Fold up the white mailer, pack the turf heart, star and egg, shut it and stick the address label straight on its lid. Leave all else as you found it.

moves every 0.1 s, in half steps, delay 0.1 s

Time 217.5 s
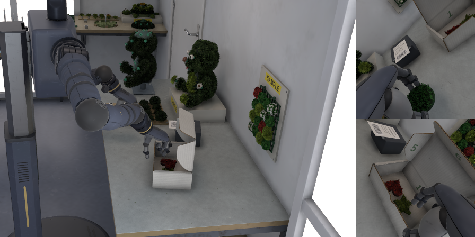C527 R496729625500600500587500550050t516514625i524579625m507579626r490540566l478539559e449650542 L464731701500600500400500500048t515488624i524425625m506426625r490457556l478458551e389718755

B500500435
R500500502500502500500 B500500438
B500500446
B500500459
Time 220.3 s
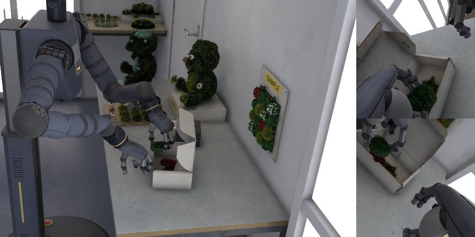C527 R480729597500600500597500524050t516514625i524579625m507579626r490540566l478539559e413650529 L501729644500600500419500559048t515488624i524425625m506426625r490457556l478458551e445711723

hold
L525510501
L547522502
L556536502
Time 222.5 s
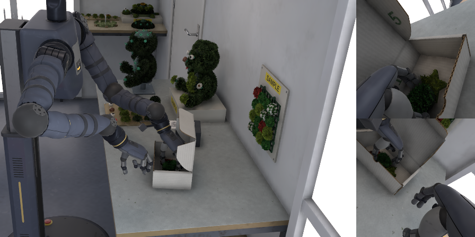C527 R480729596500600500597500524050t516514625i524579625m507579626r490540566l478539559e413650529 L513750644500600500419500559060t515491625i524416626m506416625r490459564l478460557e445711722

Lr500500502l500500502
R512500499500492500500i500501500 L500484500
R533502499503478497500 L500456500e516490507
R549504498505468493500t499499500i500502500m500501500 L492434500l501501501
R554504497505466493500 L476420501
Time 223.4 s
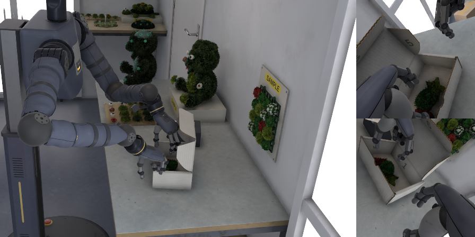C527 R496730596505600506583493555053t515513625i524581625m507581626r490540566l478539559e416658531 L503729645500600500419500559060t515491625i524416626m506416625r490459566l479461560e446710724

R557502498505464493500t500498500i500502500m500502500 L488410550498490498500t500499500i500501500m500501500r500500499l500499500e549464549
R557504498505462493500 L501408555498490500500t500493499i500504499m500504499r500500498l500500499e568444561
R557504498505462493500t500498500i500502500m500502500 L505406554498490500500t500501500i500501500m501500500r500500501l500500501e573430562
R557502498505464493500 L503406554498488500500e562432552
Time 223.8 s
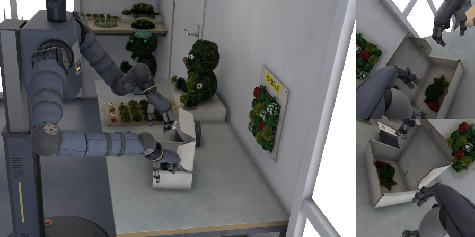C527 R509730595507599511564487575057t515511625i524583625m507583626r490540566l478539559e423669535 L498710654502600498415503553053t515487625i524418625m506419625r490459565l479461559e454704734

R555502499502464491500t500498500i500502500m500502500 L515410552498484500500t500502500i500500501m500500501e545446529
R554502497502464491500 L539420547497476503500i500501500e537454511
R556502496505464493500t500498500i500502500m500502500 L561440538497470505500e535454503
R559504498505464493500 L579466524497466505500e537450502
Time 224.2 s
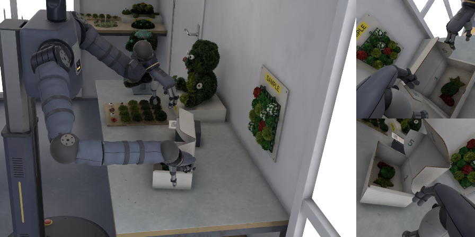C527 R521731595509598516540481590061t515509625i524585625m507585626r490540566l478539559e435679544 L502691665502600496409504542052t515487624i524419626m506420626r490459566l479461560e465691741

R559504498503464493500t500498500i500502500m500502500 L584486500497466505500e543438499
R556504496503464493500 L585498476497466505500m500500499e547428488
R552504495503466493500t500498500i500502500m500502500 L574506454498472502500e543430470
R548504496503470493500i500501500 L555514439498480500500e534444456
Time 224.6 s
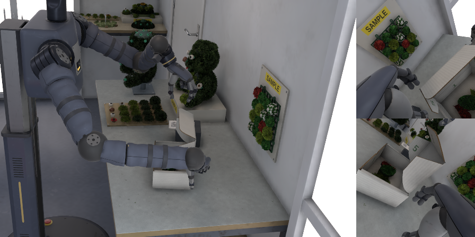C527 R534732595508597523513476596064t515507625i524587625m507587626r490540566l478539559e453682557 L520686666499600494401500517052t515487624i524420625m506420626r490459566l479461560e474678740

R540504498503474495500 L540518430498486500500e522470438
R522502497 L536522421500488500500e512486420
R506500499498496500500 L535524417500488498500e508484412
L531520424500488498500e509470427
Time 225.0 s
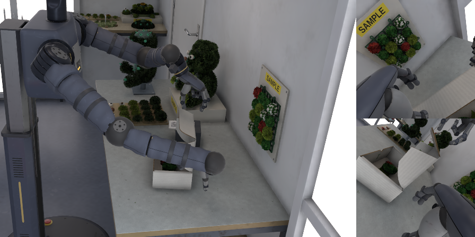C527 R543732595507596527494473596067t515506625i524588625m507588626r490540566l478539559e470676571 L531690651499600493400499504052t515487624i524420625m506420625r490459566l479461560e480670727

L524514440500492498500e509462447
L514508468500496498500e504476472
Le501494494
hold
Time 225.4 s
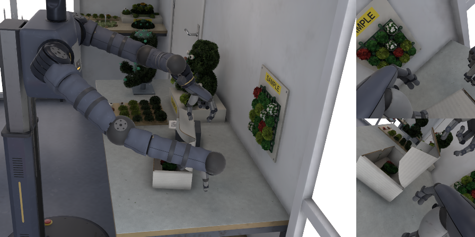C527 R543732595507596526494474596067t515506625i524588625m507588626r490540566l478539559e470676572 L537693638500600494400500497052t515487624i524420625m506420625r490459566l479461560e481663714

hold
hold
hold
R500500498 L500500498
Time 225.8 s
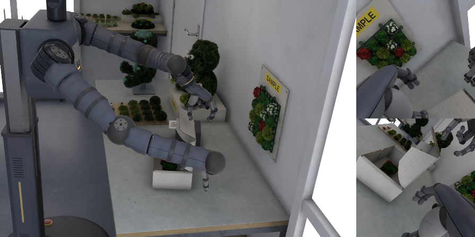C527 R543732595507596526494474596067t515506625i524588625m507588626r490540566l478539559e470676572 L537693639500600493400500497052t515487624i524420625m506420625r490459566l479461560e481663715

L500500498
hold
hold
R498500500
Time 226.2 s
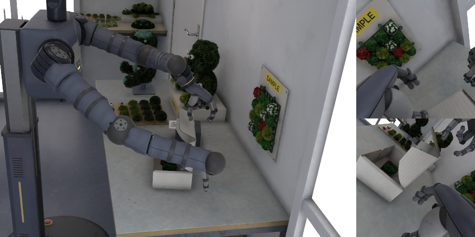C527 R543732595507596526494474596067t515506625i524588625m507588626r490540566l478539559e470676571 L537693638500600493400500497052t515487624i524420625m506420625r490459566l479461560e481663714

Rt500499500i499501500m499499499
Rt500495500i497506501m498484494
Rt501488500i495512500m498468480
Rt501485499i494514499m500460459
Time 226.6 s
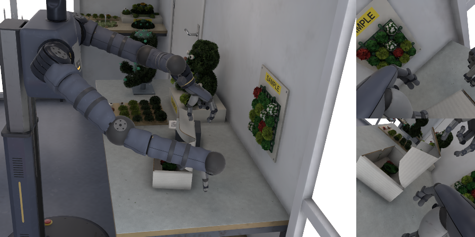C527 R542732595507596526494474596067t515503625i522592626m505578622r490540566l478539559e470676571 L537693638500600493400500497052t515487624i524420625m506420625r490459566l479461560e481663714

Rt500487498i494511498m501472457
Rt500493498
hold
Rm500500496
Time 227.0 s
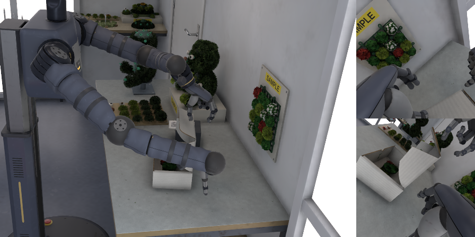C527 R542732595507596526494474596070t515489623i515604624m506543577r490540566l478539559e470676571 L537693638500600493400500497052t515487624i524420625m506420625r490459566l479461560e481663714

hold
hold
Rt500511501i500494501 L489516498e501500506
Rt500517501i500488501 L477534499e502498518
Rt500515501i500488500 L463536500e505492523
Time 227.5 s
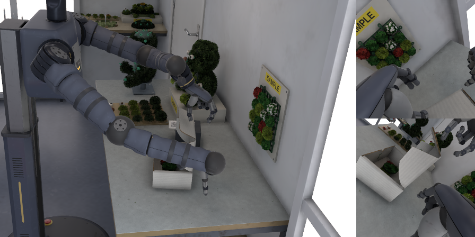C527 R542732595507596526494474596067t515490623i515602625m506544574r490540566l478539559e470676571 L536695638500600493400500497052t515487624i524420625m506420625r490459566l479461560e481663715

R499500504t500506500 L453530500e505488523
R499504523t500505500i500502499 L445528501500500498500e502500518
R497510546t500502500i500498500 L443528500e497514515
R496516568 L445532500501500496500
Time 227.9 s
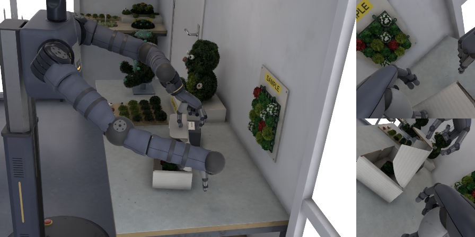C527 R542732597507596526494474596047t515504624i515590625m506544574r490540566l478539559e469677571 L526702638501600493400501497051t515486624i524420625m506420625r490459566l479461560e482662720

R495518583 L447532499500500492500
R495520591 L449534499500500490500
R495520593 L451536500500500490500
R495520591 L453536500502500489500
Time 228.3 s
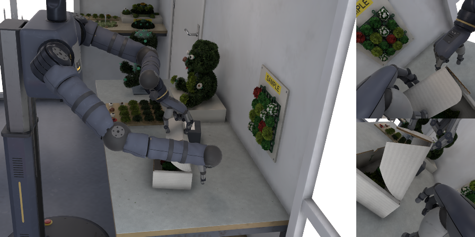C527 R541737614507596526494475597045t515506624i515588625m506544574r490540566l478539559e467683574 L515708637507600493400506497052t515486624i524420625m506419625r490459566l479461560e481668721

R492520588 L457536499501500487500m500501501
R486520570 L460536496501502485500
R480520549e486518503 L463536498502500489500t500500501m500503501e491516496
R477518534e483516496 L471534500499500496500m500504500r500501499
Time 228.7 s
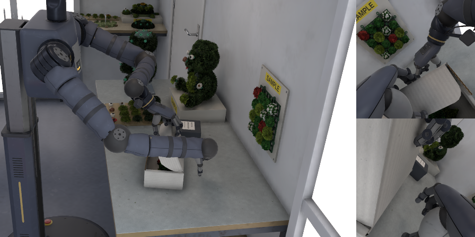C527 R539741632507596526494475597045t515506624i515588625m506544574r490540566l478539559e466689580 L506714637518598493402517498054t515487624i524418625m506417626r490459567l479461560e479672721

R478518523e482516494 Lt500499500i499501500m500502499
R488510513 L492532500t501494499i499503500m500504499l500500499
Lt501489499i499506500m500507499r500501496l501500497
Lt501483497i499509499m500510498
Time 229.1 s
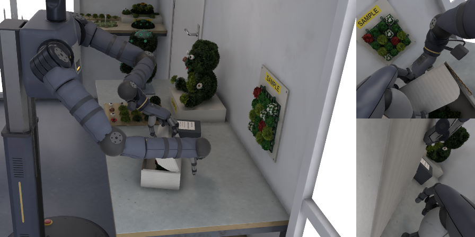C527 R534744638507596526494475597045t515506624i515588625m506544574r490540566l478539559e463692579 L504714637522597494402522498055t515486624i524417625m507416626r490458569l479461560e479672720

Lt501486498m499509498
Lt500494499i500506500m499507499r500501496l501500497
R502500500 Lt500502501i500504500m499505500
Lt500505501i500503500m500504500r500500496
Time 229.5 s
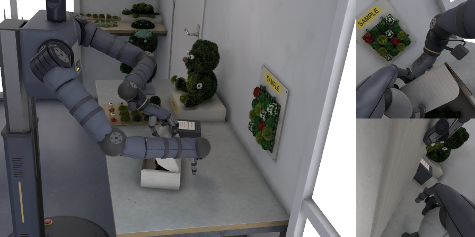C527 R535744638507596526494474596045t515506624i515588625m506544574r490540566l478539559e463692579 L504714637522597494403522498043t516475623i524419625m506417625r489457567l479461557e479672720

R504500501 Lt500506501i499502500m500503500l500499498
Lt500505501
Lt500504500m500502499l499499500
Lt500503500i500502500r501503498l500500501
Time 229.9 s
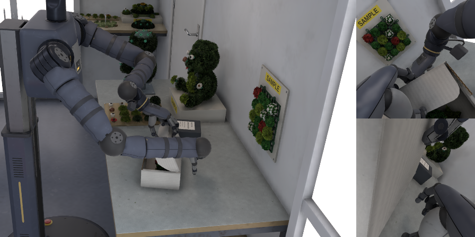C527 R535744638507596526494474596045t515506624i515588625m506544574r490540566l478539559e463691579 L504714637522597494402522498049t515481624i524418625m507417626r489455565l479460554e479672720

Lt500503500r501503499l500500502
Li500501500l500500502
Lt500501500i500502500l500500502
Lt500497500i500504500m499504500l500500501
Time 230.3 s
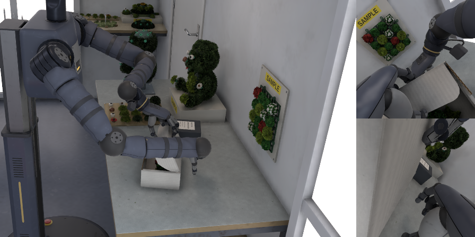C527 R535744638507596526494474596045t515506624i515588625m506544574r490540566l478539559e463691579 L504714637522597494402522498053t515485624i524417625m507416625r489455566l479460556e479672720

R506494491 L500526500498500509500t500492499i499506499m499507499r500501497l500500498
R515480472 L513514501497498515500t501491499r500501496
R523464454 L527502500496498517500t500493499i499506500l501499498
R529454443500502500500 L537492500495500515500t500497500i500503500m500504500r500500497l501499498
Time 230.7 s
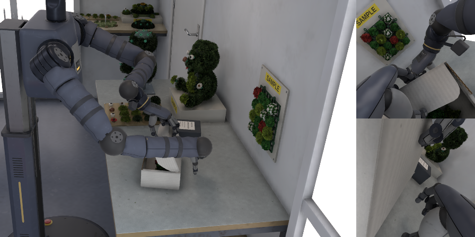C527 R536742636507596526494474596045t515506624i515588625m506544574r490540566l478539559e464690579 L504714637518598495402518498049t515482624i524419625m506418625r490456564l478460555e479672720

R527444443500508500500i500499500 L543482501497500515500i500502500r500500497
R520436451497518503500 L546476503499498513500t500499500r500501498l500500499
R510430461495526505500t500503500i500497500 L543472501498498511500m500500501r500502499l500500501
R500430471495532507500t500508500i500492500m500500499r500500499l501500499 L543468501498500509500t501500500i500500501r500502500l500501502
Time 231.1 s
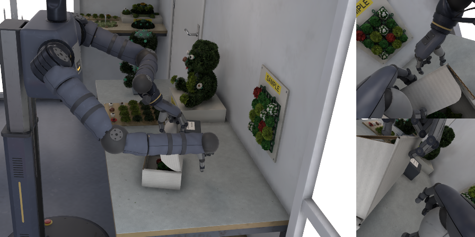C527 R542730624508597525501475597044t515506624i515587625m506544574r490540566l478539559e465685572 L512710638508600494400508497045t515482624i523422625m506420625r490456561l479459553e480669721

R496432480495534507500t500502500i500498500m501500500r501500500l501500500e475476450 L547468500499500506500r500502501l500501503e509470496
R496436482495534505500t500507500i500493500m500500499r500500499l500500499e477472452 L551470501499500506500t500502500i500499500m500500499r500502502
R498438482495534505500t499500500i500501500m500500501r500500501l500500501 L554466503499500506500l500500502
R498438482495534507500 L554462503t499504500i500498500m500499500r500500502l500500502e510458492
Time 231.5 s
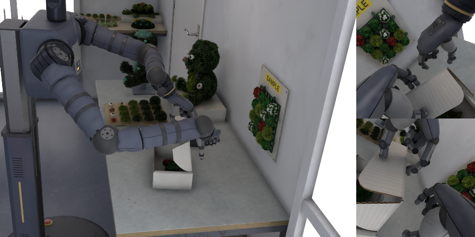C527 R541714618509598519526480594037t515511624i515582625m506544574r490540566l479539559e460679561 L522703638501600493400501497047t516483624i523422626m506421626r490459562l478460556e482663720

R499436484495534507500t500499500i500502500 L543460517500506498500t499504500r500500502e512450518
R498460490497522505500 L520472524t500502500i500499500r500500502l500500502
R498488498500508500500 L503490516500504498500t500501500r500500502
Rr500500499 Lr500500502
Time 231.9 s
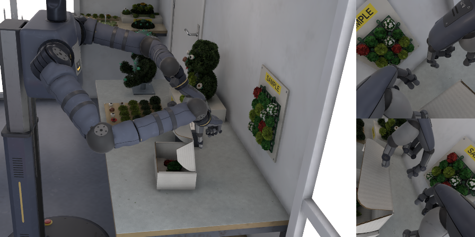C527 R541702614509599513548484587036t515512624i515582625m506544575r490540567l479539560e457674555 L531696641500600493400500500052t515487624i524420626m506420626r490459564l478460558e484655722

R500502500500500500500 L500502498500500500500l501500501
L500502498
hold
hold
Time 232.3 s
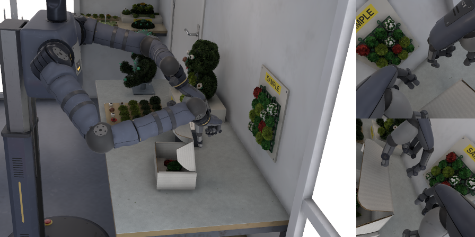C527 R541703615509599513548484586036t515512624i515582625m506544575r490540566l479539560e457674555 L531696641501600493400501501052t515487624i524420625m506420626r490459566l479461559e484655723

R498482502498512502500t500501500i500499500 L495490536500510498500t500501500i500499500m500499500
R496464501497526505500t500506500i500494500m500500498r500500499l500500499 L492482569501520496500t500499500i501500500m500500499
R495456503497530505500t500501500i500499500m500500499r500500501l500499500 L491480584501524496500i501500500
R493458508497530505500t500505500i500495500r500500499l500500499 L490480586501524496500i500501500e484494597
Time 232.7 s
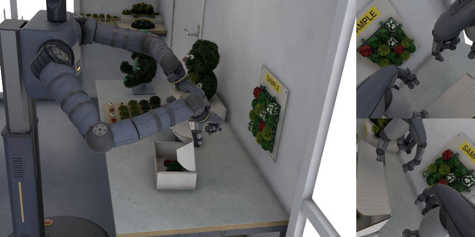C527 R541699614508599512556486581034t515513624i515581625m506544574r490540566l479539560e457672554 L530694648502600494400502508053t515487624i524419625m506419625r490459566l479460559e483655732

R492468512497532507500t500498500i500502500m500500501r500500501l501500500 L486482589501526494500i499500500e475488605
R494476520497534507500 L485486591501528494500m500500501
R493486532499534506500 L482498588501532494500
R490492541501536506500t500499500i500501500 L482512578499534494500t500501500
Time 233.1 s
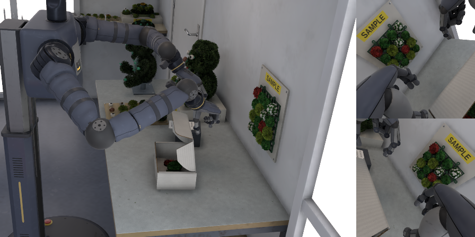C527 R539691617506600507575490565032t515514624i515580625m506544574r490540566l479539559e457669553 L528690668506600494404507528052t515486624i523420625m506419625r490459566l479460559e478654755

R488498548499536506500 L485528563496534493500
R489502552501534506500 L485542546494532491500i500499500m500499500
R491506553501536506500 L487554534494532491500t500501500
R489508553501536506500 L487560525494532491500t500501500i500499500
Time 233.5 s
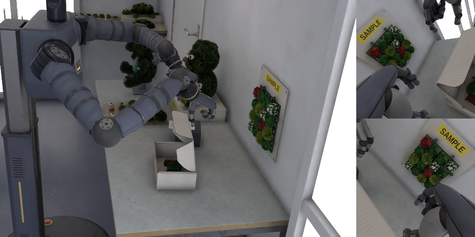C527 R537691627504600507590494543034t515513624i515581625m506544574r490540566l479539559e462671557 L524695682510599489415514551052t515487624i523420625m506419626r490459566l479460559e466657773

R489506555501534506500 L489562523494532491500m500499500
R489508555501534506500 L489564523494534491500t500502500i500499500m500499500e467510529
R489508553501534506500 L488566521492534491500e472506524
R490506547501530506500 L488564521492532490500i500498500m500499500e479506517
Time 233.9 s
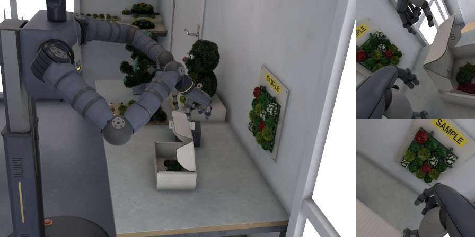C527 R534692639501600507598498517034t515513624i515581625m506544574r490540566l479539559e469674568 L521709687513598482432522570054t515488624i523419625m506418626r490459566l479460559e458662781

R494504528500518502500 L488560521494530489500
L492550518494526491500
R498500500 L496528509497516495500
R500500498500500502500
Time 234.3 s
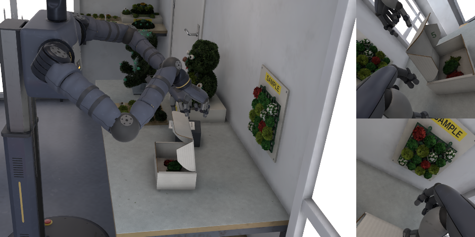C527 R533693646500600507600499503034t515513624i515581625m506544574r490540566l479539559e472675575 L519722691515595474451530582057t515489624i523417625m506417626r490459566l479460559e454663784

hold
hold
hold
hold
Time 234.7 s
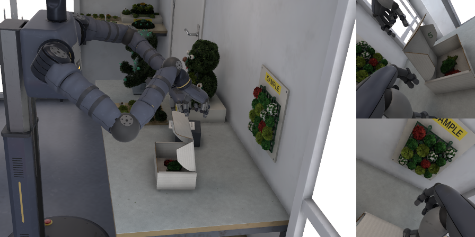C527 R533693646499600507600500503034t515513624i515581625m506544574r490540566l479539559e473675575 L519723691515595473453531583057t515489624i523417625m506417626r490459566l479460559e454663784

R498498500
hold
R498500500
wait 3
R492510500500496500500 L487504478500496500500
R484522499500494500500 L476508454500494500500
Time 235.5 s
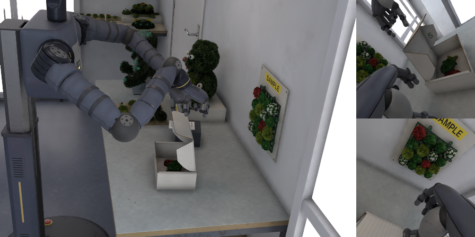C527 R533693646500600507600500503034t515513624i515581625m506544574r490540566l479539559e473675575 L519723691515595473453531583057t515489624i523417625m506417626r490459566l479460559e454663784

R481526498500494500500 L471508443500492500500
R483526497500492500500 L474506446500492500500
R486520501 L481504459500494500500
R488516501500496500500 L486504472500496500500
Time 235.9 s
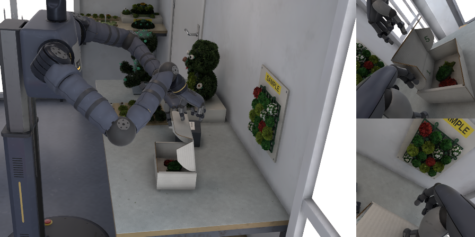C527 R529698646499600507600500508034t515513624i515581625m506544574r490540566l479539559e469678573 L514724680516595474449531580057t515489624i523417625m506417626r490459566l479460559e455670780

R482518500 L489504486
R473520498500498498500 L491506494i501500500
R467522497499500496500e481508479 L489512496
R462522496501500494500 L487514497
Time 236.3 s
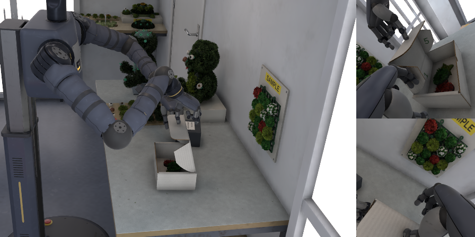C527 R525702646500600507599500510033t515514624i515581625m506544574r490540566l479539559e467680570 L511726676517595474447531579057t515489624i523417625m506417626r490459566l479460559e455674778

R462524496500500492500 L487516497
R460526496501500494500 L487518499
R462528496501500494500 L489520498m500499500
R462530496500500492500 L493516504
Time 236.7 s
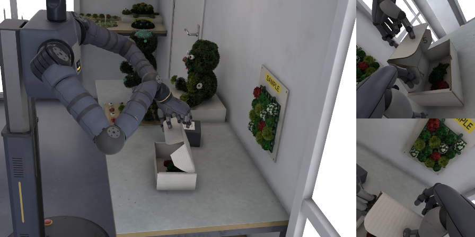C527 R517707645505600507599495510033t515514624i515581625m506544574r490540566l479539559e461683566 L508729676517595474447531579057t515489624i524417625m506418626r490459566l479460559e453677778

R462530496502500489500t500499500 L504496520504508501500
R462528496502500489500i500498500 L519474533507516503500t500502500i500498500m500498500
R469526496500500490500 L535474531507520503500
R477522497500500492500t500501500i500498500 L547484527506520501500m500499500e538434494
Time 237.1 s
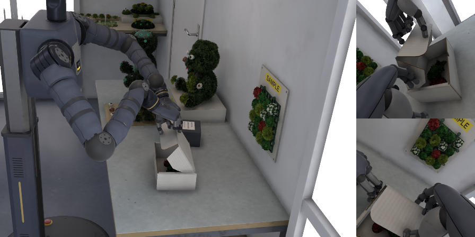C527 R509713644512599508599487510035t515513624i515582625m506544574r490540566l479539559e454687562 L509728679515596475452529583058t515489624i524417625m506416625r490459566l479460559e455670780

R481518498501500494500t500507500i500494500m500500499r500500499l500500499 L555488519504522499500t500502500i500498500m500498500e523480485
R485514499501500496500t500509500i500492500m500500497r500500497l500500498 L566492512503528495500e515526472
R492510500l500500497 L575496506503532493500t500503500i500497500m500497500e521544455
R496508499t501507499i501492499m500500497r500500497 L580502501501534494500e535540435
